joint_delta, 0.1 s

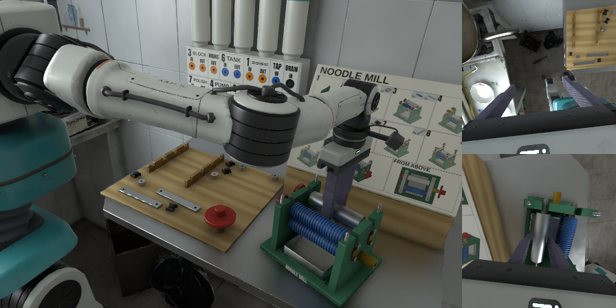R joints 44 82 -48 74 -94 85 98, 391 -616 125, 0 0 -100, -95 31 0, 44. L joints 132 55 -95 116 -55 105 -115, 331 230 406, 0 0 -100, 0 -100 0, 128. Torso joints 402. Base. Camera -250 -695 578, 77 42 -47, 49 -87 2

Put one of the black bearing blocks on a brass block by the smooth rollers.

R516506510507498527502500 B500500500
